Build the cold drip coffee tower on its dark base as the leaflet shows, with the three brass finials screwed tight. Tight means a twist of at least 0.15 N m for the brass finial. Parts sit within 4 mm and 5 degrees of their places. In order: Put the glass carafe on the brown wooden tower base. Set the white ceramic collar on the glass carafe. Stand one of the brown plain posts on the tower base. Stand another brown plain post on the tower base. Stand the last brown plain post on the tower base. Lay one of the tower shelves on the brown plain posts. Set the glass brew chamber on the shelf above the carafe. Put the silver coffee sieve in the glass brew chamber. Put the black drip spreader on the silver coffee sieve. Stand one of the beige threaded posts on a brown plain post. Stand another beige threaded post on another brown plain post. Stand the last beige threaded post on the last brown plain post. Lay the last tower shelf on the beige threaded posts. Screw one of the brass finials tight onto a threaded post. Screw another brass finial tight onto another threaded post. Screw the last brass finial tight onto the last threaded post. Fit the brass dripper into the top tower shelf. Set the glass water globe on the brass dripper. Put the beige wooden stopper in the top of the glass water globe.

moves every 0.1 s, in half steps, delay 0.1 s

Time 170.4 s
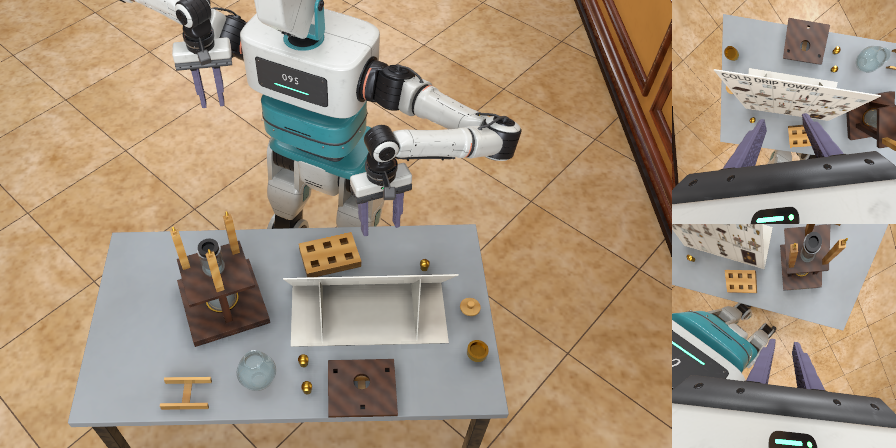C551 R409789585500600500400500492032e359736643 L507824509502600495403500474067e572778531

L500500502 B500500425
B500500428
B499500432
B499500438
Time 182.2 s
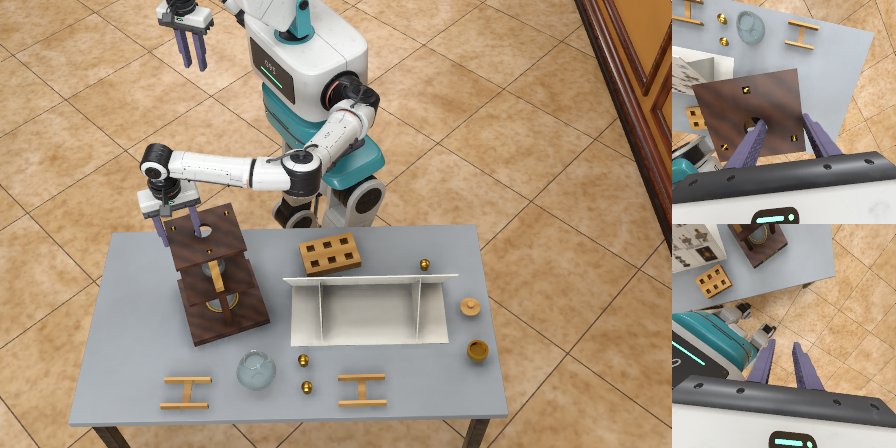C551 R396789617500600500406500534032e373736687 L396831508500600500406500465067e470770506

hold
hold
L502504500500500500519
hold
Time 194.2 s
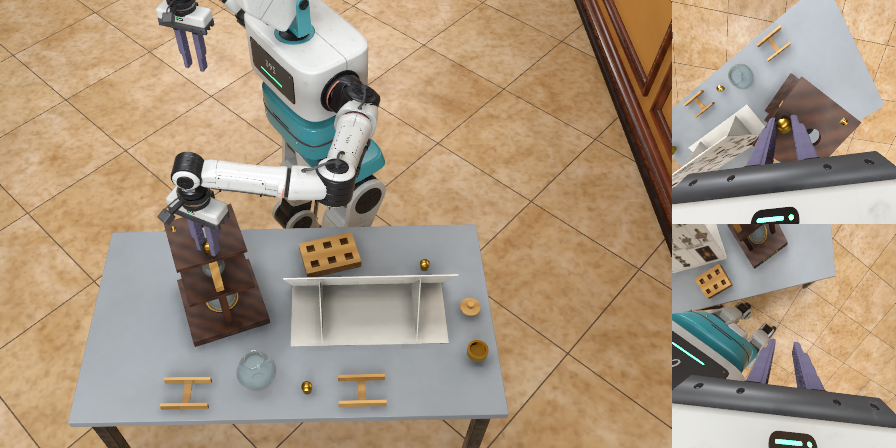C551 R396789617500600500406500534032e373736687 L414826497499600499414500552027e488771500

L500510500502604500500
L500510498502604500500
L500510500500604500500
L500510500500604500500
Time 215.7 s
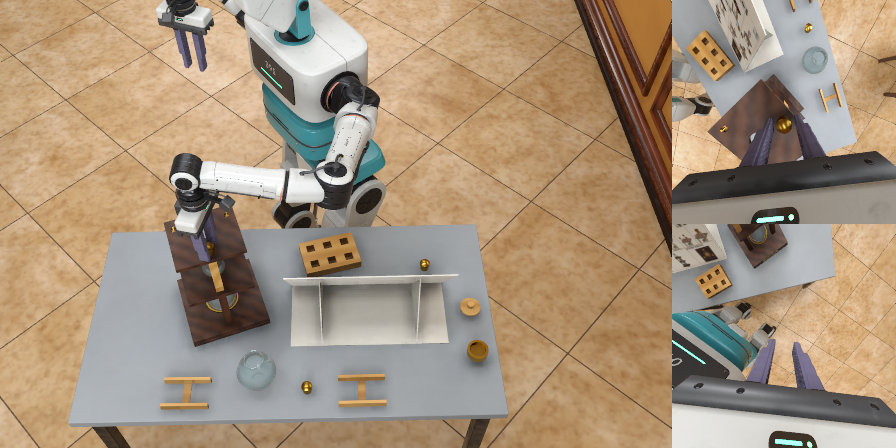C551 R396789617500600500406500534032e374736687 L414826497501600499477499403040e487773500

L500500500
hold
hold
hold
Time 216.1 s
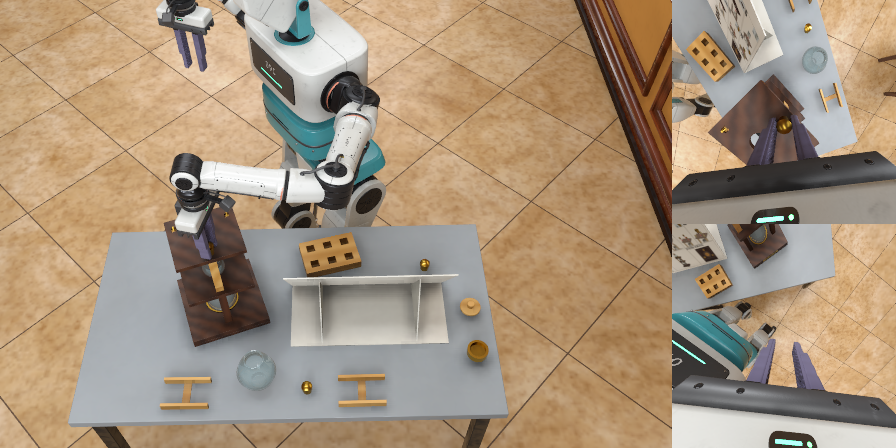C551 R396789617500600500406500534032e374736687 L414826497501600499476499403027e487773500

L500500500500496500500
L500502500500492500500
L500506500
L500508500500506500500
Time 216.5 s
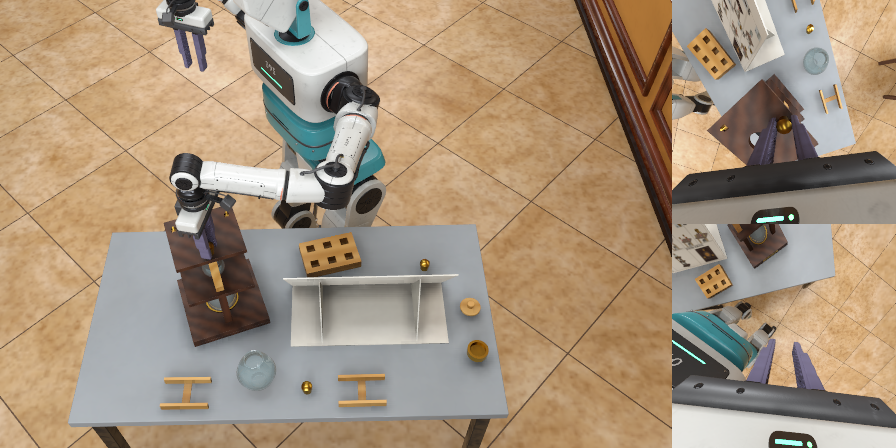C551 R396789617500600500406500534032e374736687 L414826497501600499480499402027e487773500

L500510500500542500500e504496500
L500510500500580500500
L500510500502596500500
L500510498502600500500
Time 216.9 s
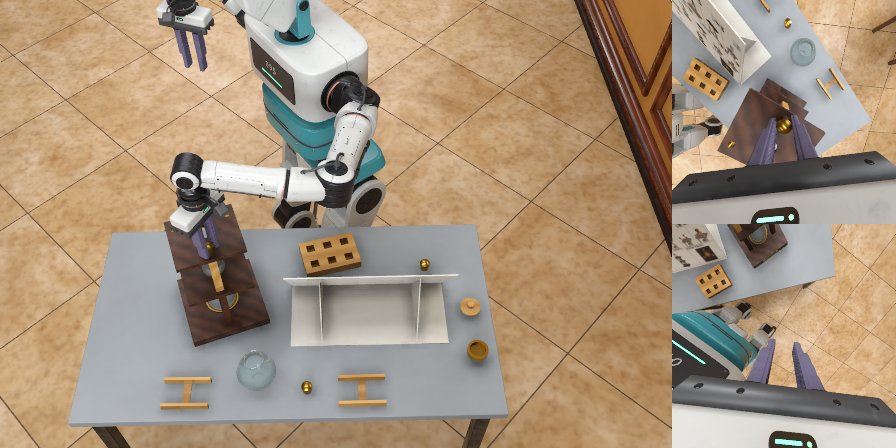C551 R396789617500600500406500534032e374736687 L414826497500600499443499418027e487772500

L500510500500602500500
L500510500500600500500
L500510500500600500500
L500510500500600500500
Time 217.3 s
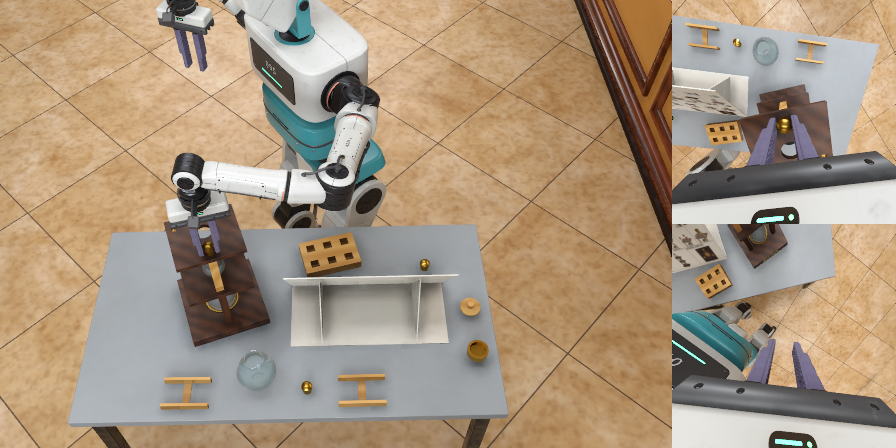C551 R396789617500600500406500534032e374736687 L414826497499600499400499490027e488774500

L500510500500602498500
L500510500502602498500
L500510500502600500500e504504498
L502510500500600500500e506504499
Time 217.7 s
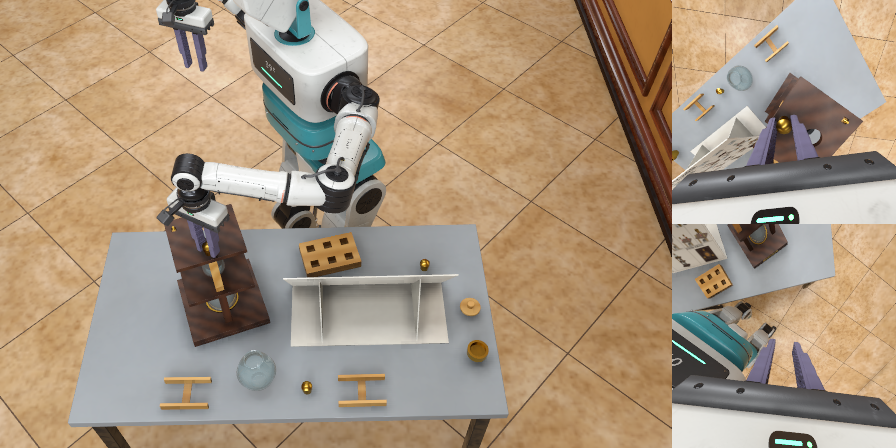C551 R396789617500600500406500534032e374736687 L413827497499600500422499562027e488775500

L502510500500600500500e498502500
L500510500500600498500
L500510500500602498500
L502510500500602498500
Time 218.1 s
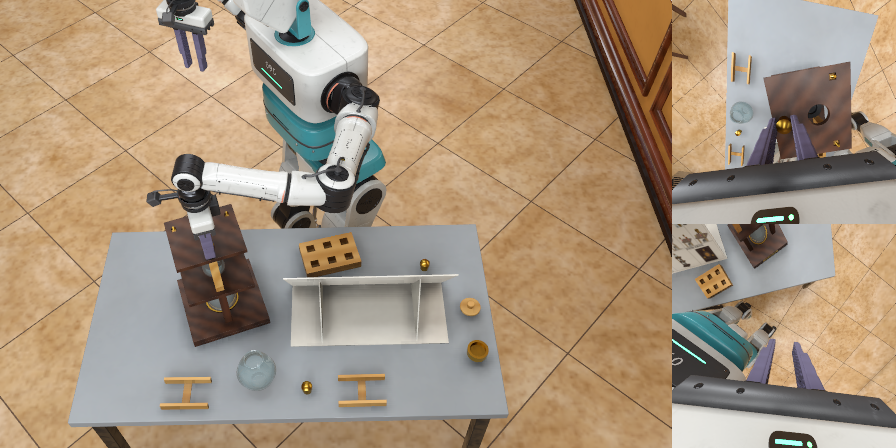C551 R396789617500600500406500534032e374736687 L413827497499600500487500599027e487775500

L502510498500600500500
L502510498500600500500
L502510498500600498500
L500510498500602498500
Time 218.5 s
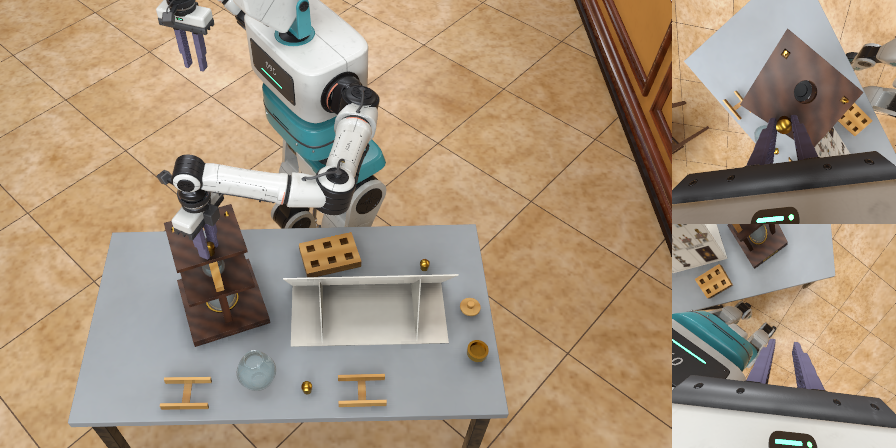C551 R396789617500600500406500534032e374736687 L414827497499600501559500581027e487777500

L500510498500602498500
L502510498500598500500e498498500
L502510498500584500500
L500510498500570500500
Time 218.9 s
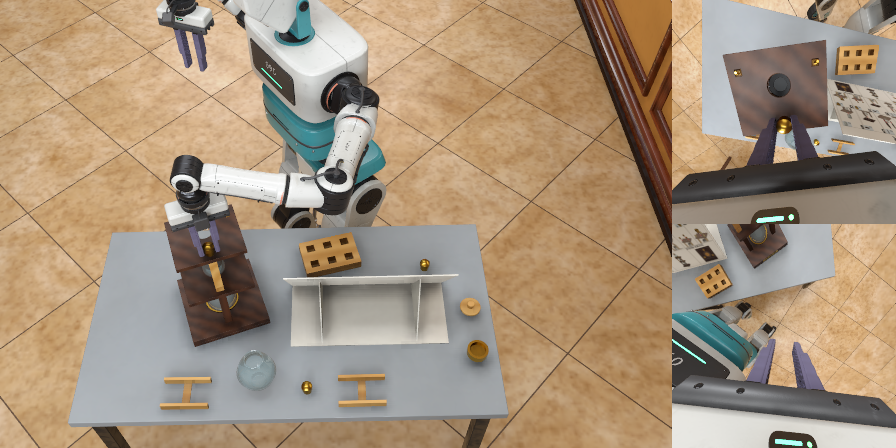C551 R396789617500600500406500534032e374736687 L414827497500600501596500529027e486777500

L500510500500556500500
L500510500500546500500
L502510500500536498500
L502510500500528498500
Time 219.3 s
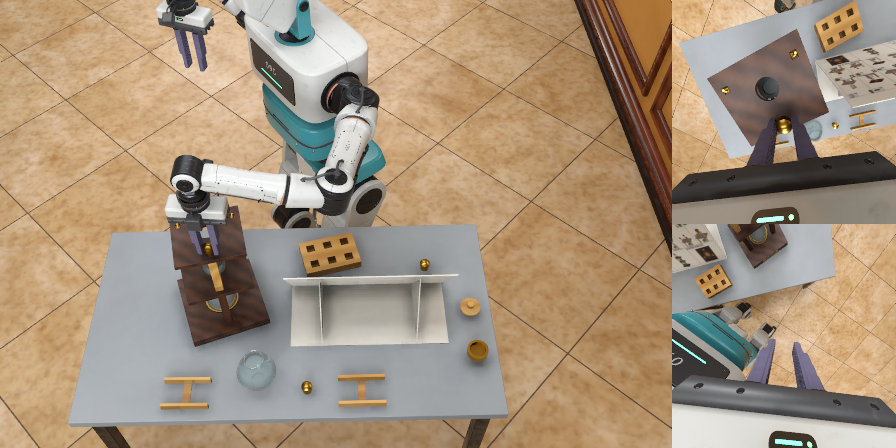C551 R396789617500600500406500534032e374736687 L414827497500600501599500488027e486777500

L500510500
L500510500500508500500
hold
hold
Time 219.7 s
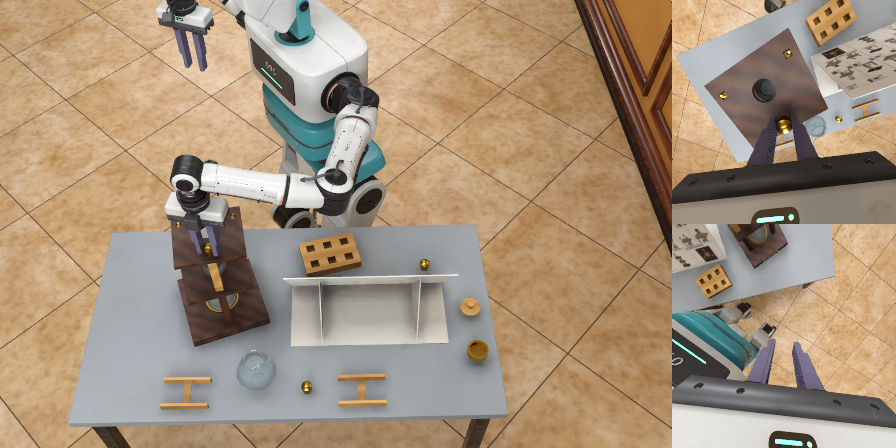C551 R396789617500600500406500534032e374736687 L414827497500600500598500482027e486777500

L500500500500500500500
hold
hold
hold
L500502500500500500514
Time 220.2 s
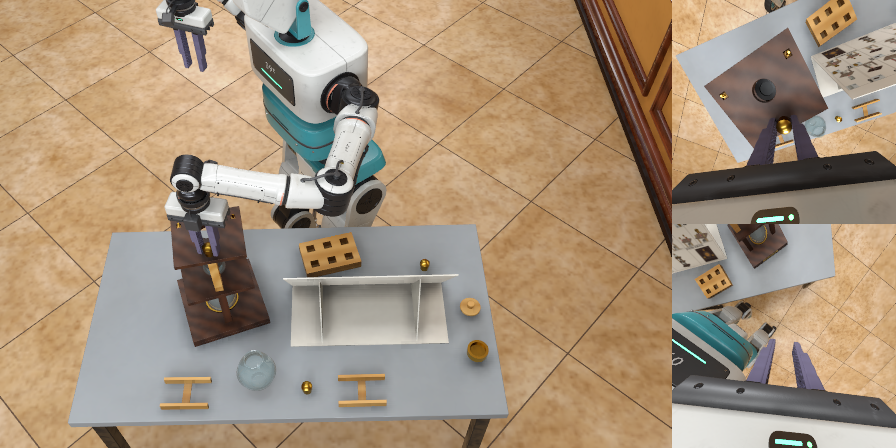C551 R396789617500600500406500534032e374737687 L414827497500600500598500482027e487777500

L498502500500500500513
hold
hold
L500500500
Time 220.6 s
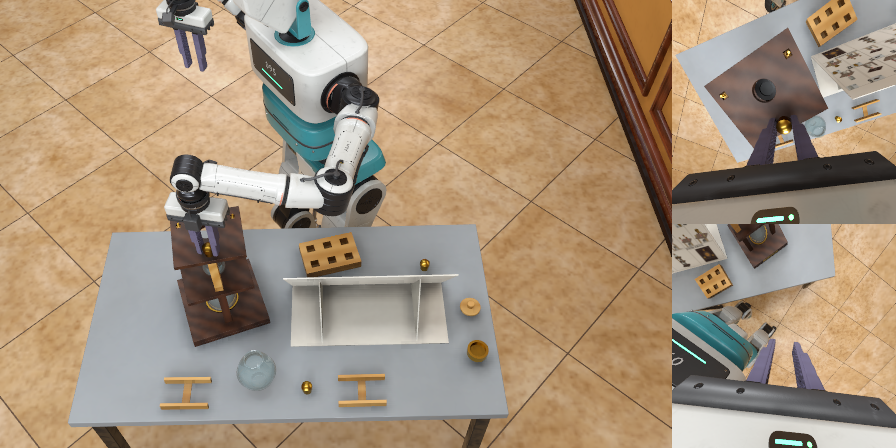C551 R396789617500600500406500534032e374736687 L414827497500600500598500482030e486777500

hold
hold
hold
L500484502502502498500
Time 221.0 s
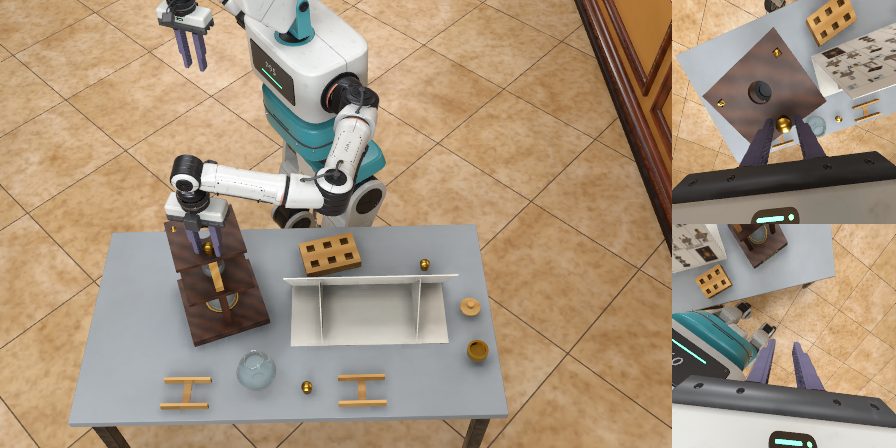C551 R396789617500600500406500534032e374736687 L414827497500600500598500482040e486777500

L502464502
L502440500500496500500e495454510
L504424496498490500508e503436514
L515428489500486500500e509438515
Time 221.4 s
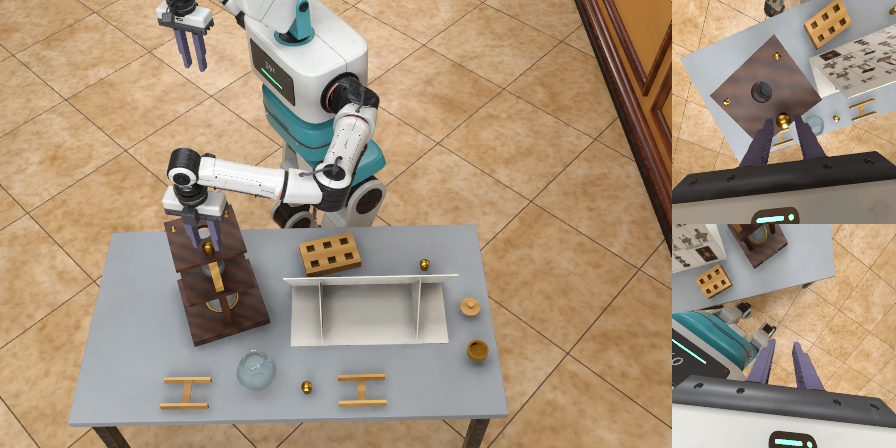C551 R396789617500600500406500534032e374737687 L414819497501600501598499482040e485772501

L524450480500484500500e517458510
L531478471500482500500e526486500
L539504463500482500500
L550534454500478500500
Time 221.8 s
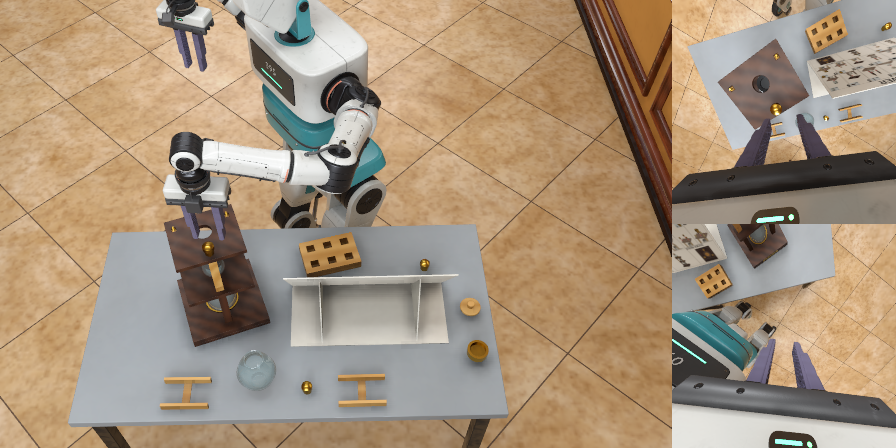C551 R396789617500600500406500534032e374736687 L420808492500600501600500496048e491764502

L557558451500472500500
L557572449500470500500
L555578451500470500500
L554582453500468500500
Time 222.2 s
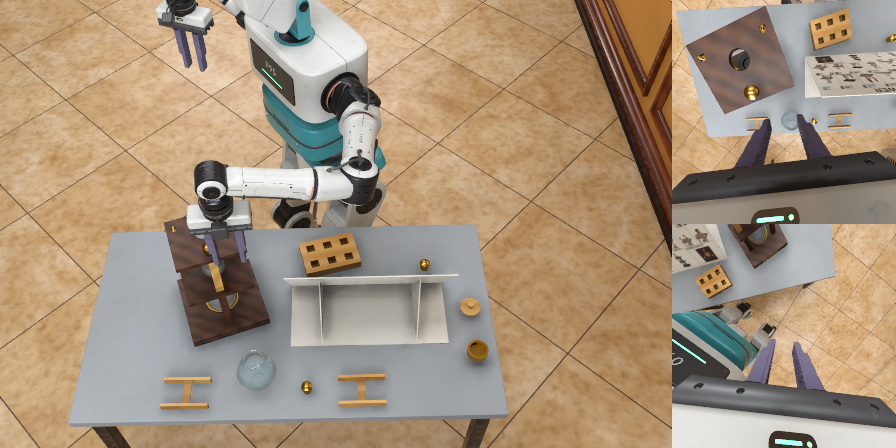C551 R396789617500600500406500534032e374737687 L432821481500600501598500517048e504772499

L552584454500468500500
L550586456498470500500
L550588456498470500500
L548588458500468500500
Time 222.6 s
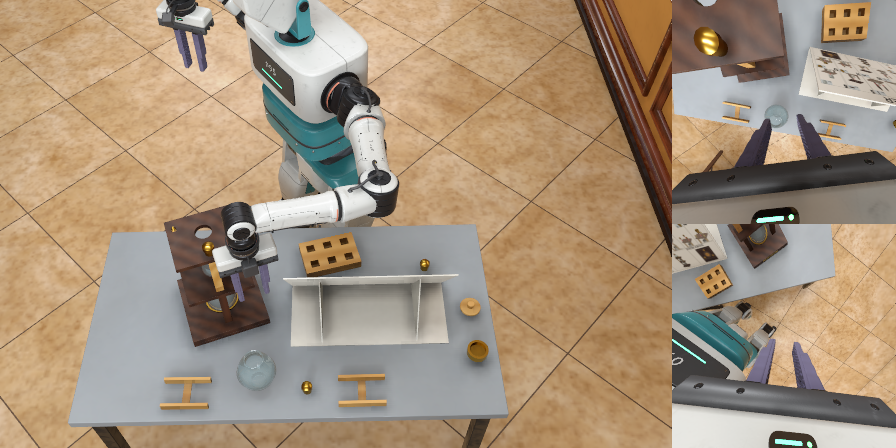C551 R396789617500600500406500534032e374737687 L442838472500600501592500538048e512778499

L548588458500468500500
L548588458500468500500
L546588458498468500500
L544590460498470500500
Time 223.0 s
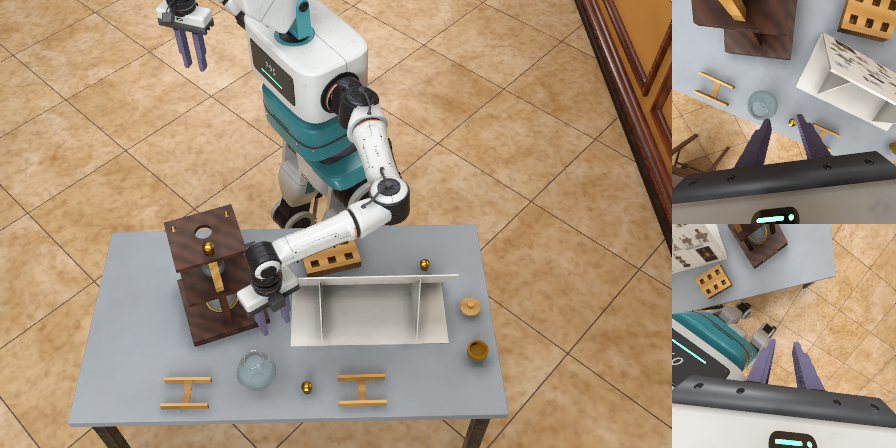C551 R396789617500600500406500534032e374737687 L455860461500600501578499562048e519786500

L544592462498470500500
L541594463500468500500
L537594467500470502500e490518499
L531590473498472502500e486520499
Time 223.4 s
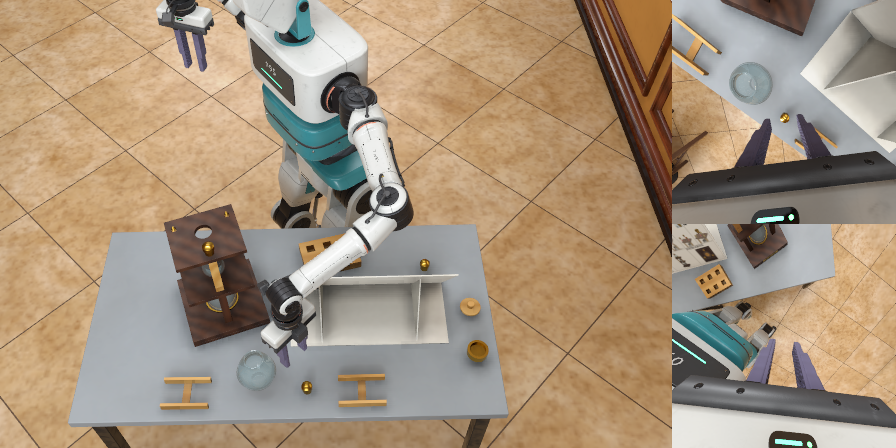C551 R396789617500600500406500534032e374737687 L463879454500600501563499578048e518791499

L524580478498474500500
L513562487498484500500
L505538492498494500500
L502518498
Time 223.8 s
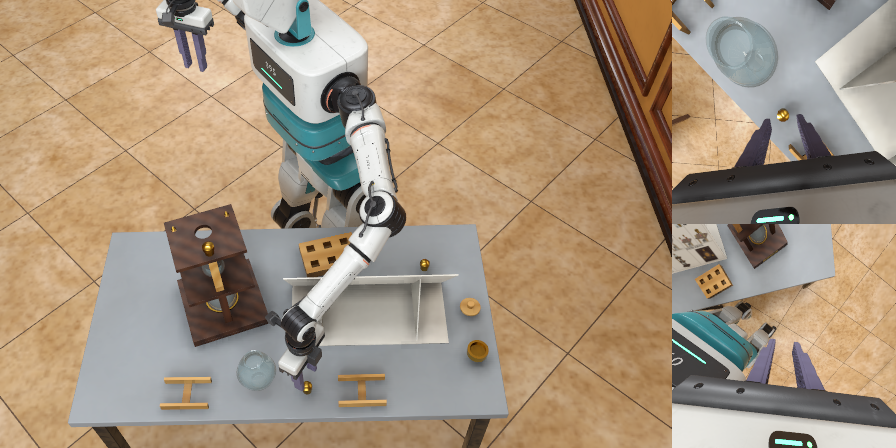C551 R396789617500600500406500534032e374736687 L469897449500600501548499588048e513797499

hold
hold
hold
L498512500
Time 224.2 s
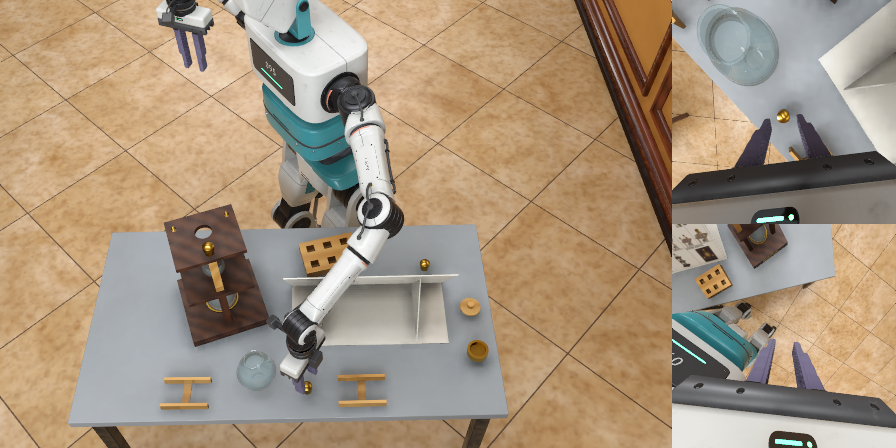C551 R396789617500600500406500534032e374736687 L469899449500600500548500588048e513797499

L498526500
L498538500
L498542500
L500536500
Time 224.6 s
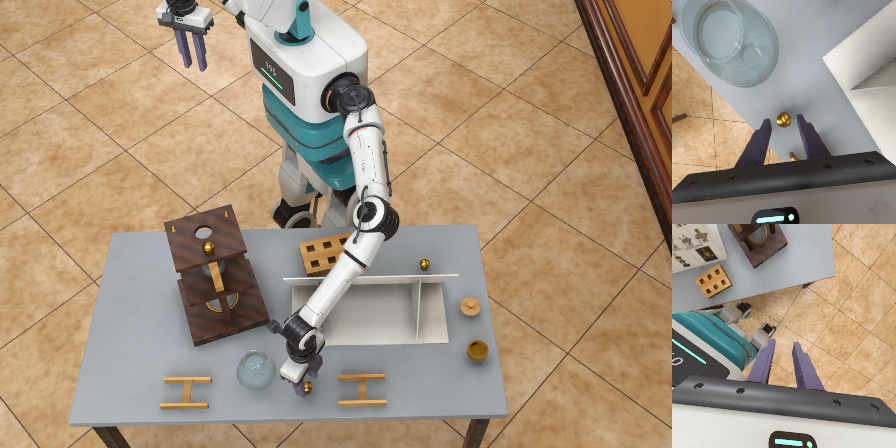C551 R396789617500600500406500534032e374736687 L468906449500600500548500588048e509801499

L500524498
L500512500
hold
hold
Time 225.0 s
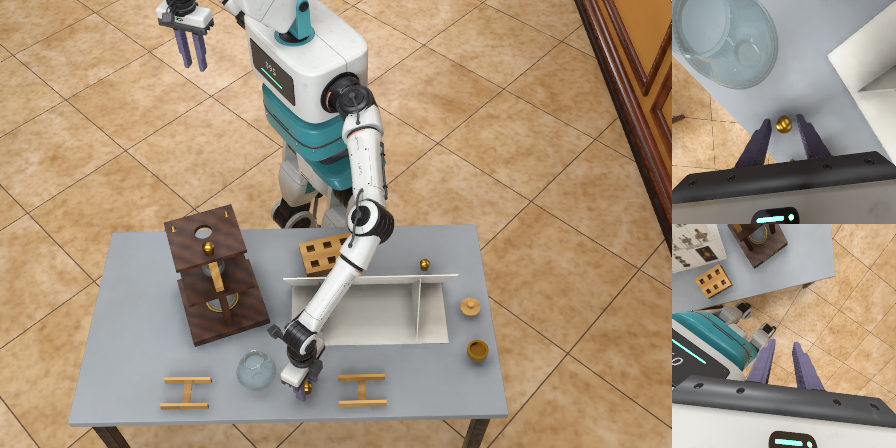C551 R396789617500600500406500534032e374736687 L468910449500600500548500588048e508803499

hold
L500500500500500502460
L498500500500500502460
L500500500500500500460
L500500500500500500462
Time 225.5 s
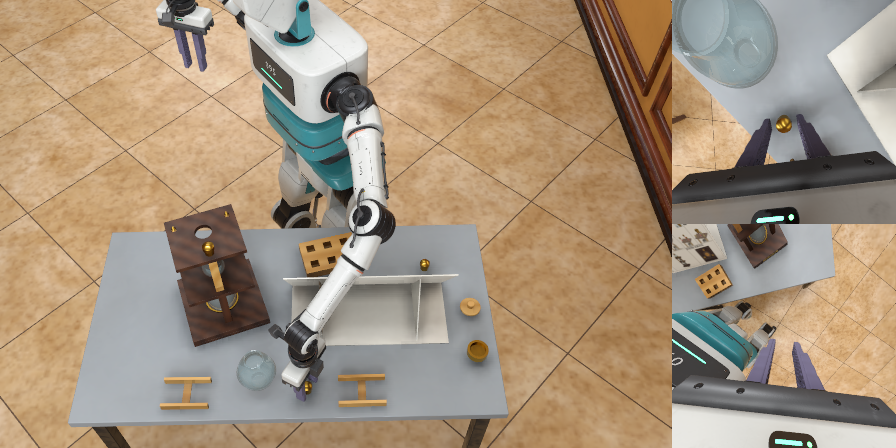C551 R396789617500600500406500534032e374736687 L468910449499600500548500588038e508803499

hold
hold
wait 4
L500480500500498500500
L498458500500494500500
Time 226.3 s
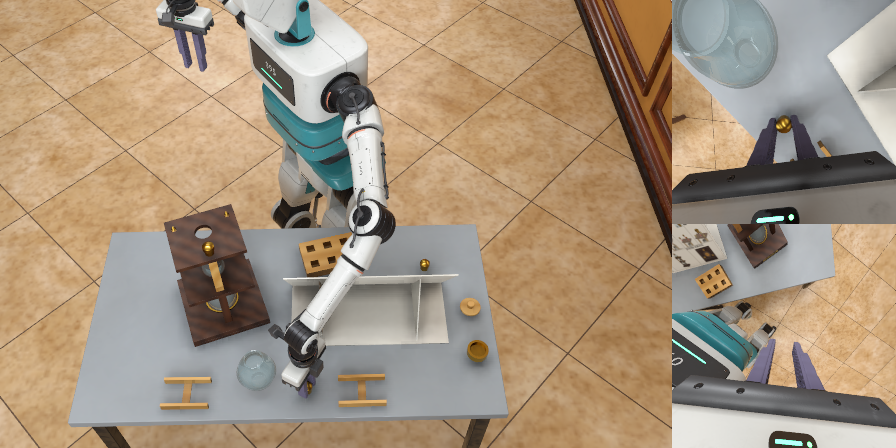C551 R396789617500600500406500534032e374736687 L468909449499600500548500588027e509802499

L498430502500486500500
L498410502500480500500
L496400504500476500500
L493398505502474498500
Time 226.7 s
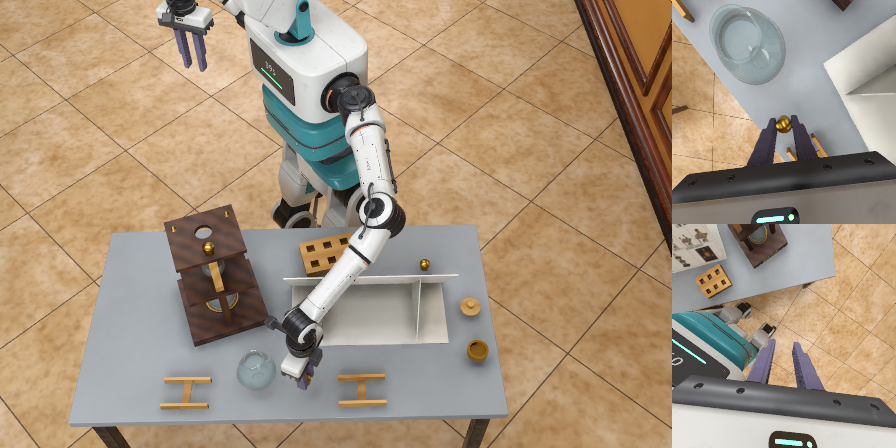C551 R396789617500600500406500534032e374736687 L468892449499600499537501593027e517794499

L491396507502474498500
L489396511500474500500
Re500500498 L485398513500474500500e512468503
L483400515502474500500
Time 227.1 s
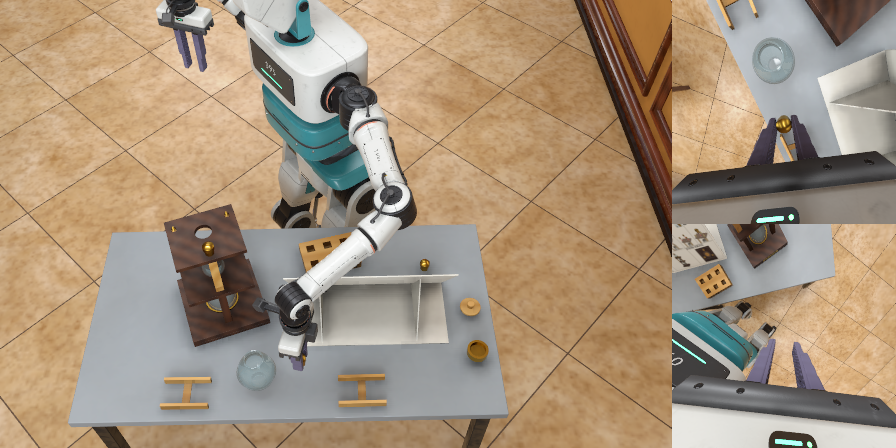C551 R396789617500600500406500534032e374736687 L466872451499600499519501598027e522789500

L478400518502474498500
L474402522500472498500
L470406525500474500500
L465410527502474500500
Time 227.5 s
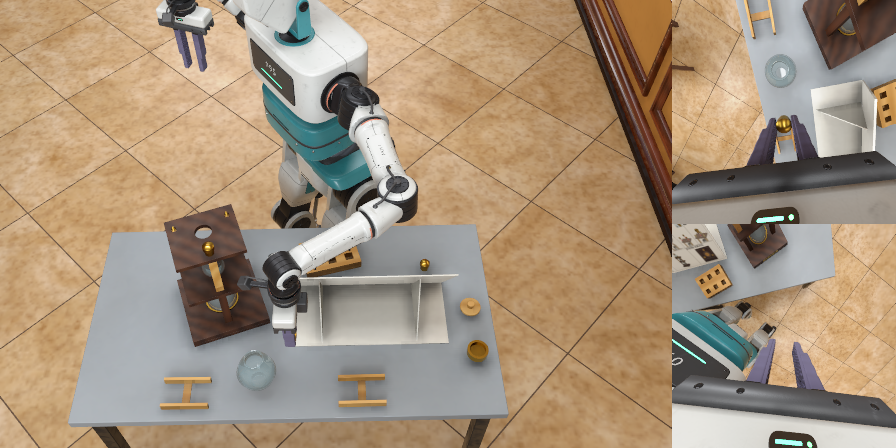C551 R396789617500600500406500534032e374737687 L461849455500600499498501600027e522783500

L459414533502474500500
L455416536500474498500
L452424540500476498500e464464499
L450432544500476500500
